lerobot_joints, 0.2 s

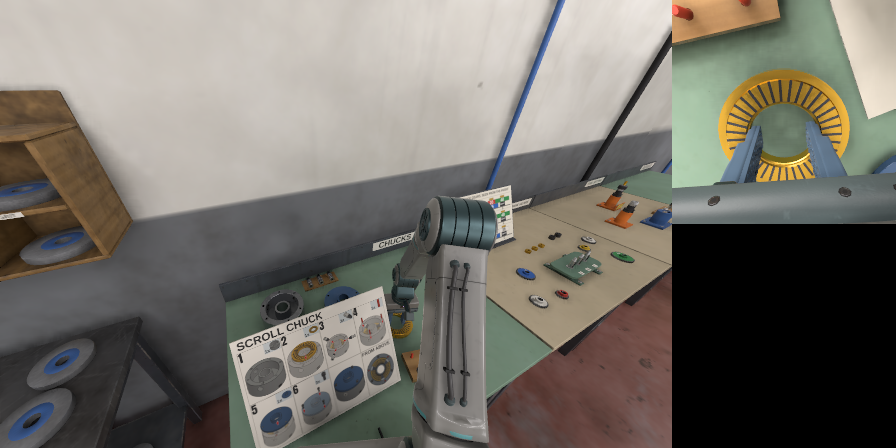R joints 17 37 4 117 -6 26 -9, 494 -108 52, 0 0 -100, 0 100 0, 40. Torso joints 600. Base. Camera 13 143 773, 85 -6 -53, -7 -100 0
{"j1.pos": 17.4, "j2.pos": 36.9, "j3.pos": 4.2, "j4.pos": 116.8, "j5.pos": -5.6, "j6.pos": 26.4, "j7.pos": -9.0, "grip.pos": 36, "t1.pos": 599.7, "forward.pos": 0.0, "left.pos": 0.0, "turn_left.pos": 0.0}

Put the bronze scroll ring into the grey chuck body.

{"j1.pos": 15.9, "j2.pos": 36.5, "j3.pos": 4.8, "j4.pos": 111.0, "j5.pos": -5.3, "j6.pos": 32.6, "j7.pos": -8.4, "grip.pos": 50, "t1.pos": 600.0, "forward.pos": 0.0, "left.pos": 0.0, "turn_left.pos": 0.0}
